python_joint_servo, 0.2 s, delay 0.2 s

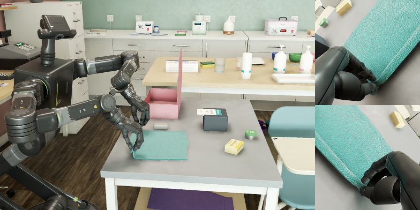R joints 98 69 -87 120 71 -59 34, 489 -246 44, 0 0 -100, 92 39 0, 1, tips 15 42 125, 21 59 125, 3 56 126, -13 52 121, -28 54 110. L joints 106 22 -97 113 58 -75 80, 478 -19 45, 0 0 -100, -95 30 0, 0, tips 15 -38 125, 22 -54 127, 3 -51 125, -12 -47 122, -28 -49 109. Torso joints 185. Base. Camera 765 -1482 651, -13 94 -32, 99 14 -1
right.servo_j([1.704, 1.203, -1.526, 2.096, 1.233, -1.035, 0.585])
right.gripper.move(0.001)
right.move_thumb(0.015, 0.042, 0.125)
right.move_index(0.021, 0.059, 0.125)
right.move_middle(0.003, 0.056, 0.126)
right.move_ring(-0.013, 0.052, 0.121)
right.move_little(-0.028, 0.054, 0.110)
left.servo_j([1.853, 0.391, -1.688, 1.980, 1.009, -1.304, 1.397])
left.gripper.move(0.000)
left.move_thumb(0.015, -0.038, 0.125)
left.move_index(0.022, -0.054, 0.127)
left.move_middle(0.003, -0.051, 0.125)
left.move_ring(-0.012, -0.047, 0.122)
left.move_little(-0.028, -0.049, 0.109)
torso.move(0.185)
base.move(0.000, 0.000, 0.000)

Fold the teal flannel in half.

right.servo_j([1.782, 1.024, -1.483, 1.801, 1.369, -1.098, 0.430])
right.gripper.move(0.000)
right.move_thumb(0.019, 0.073, 0.109)
right.move_index(0.020, 0.044, 0.119)
right.move_middle(0.004, 0.046, 0.122)
left.servo_j([1.905, 0.370, -1.631, 1.712, 1.154, -1.241, 1.136])
left.move_thumb(0.019, -0.073, 0.108)
left.move_index(0.019, -0.031, 0.116)
left.move_middle(0.004, -0.044, 0.121)
